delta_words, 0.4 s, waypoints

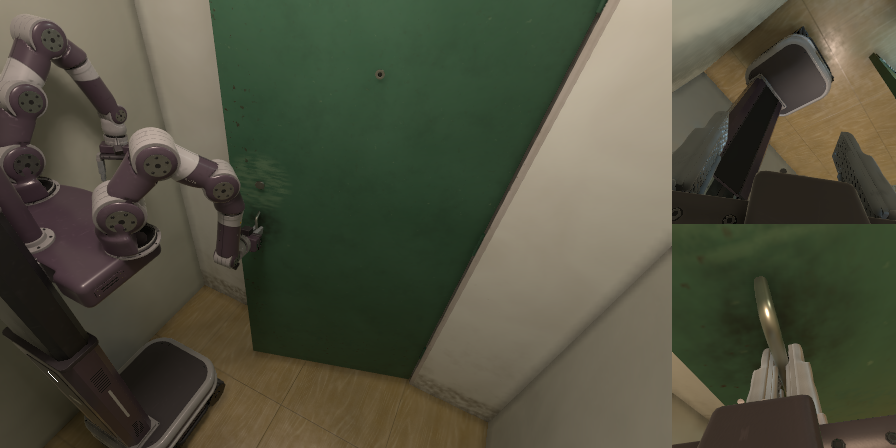R -204 880 933, 25 34 91, 96 0 -26, 10. L -690 758 1028, -8 97 -21, 94 15 31, 94. Camera 1850, 6 66 75, 100 -9 0

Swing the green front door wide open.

R away 1 ccw 1 open 26 L right 0
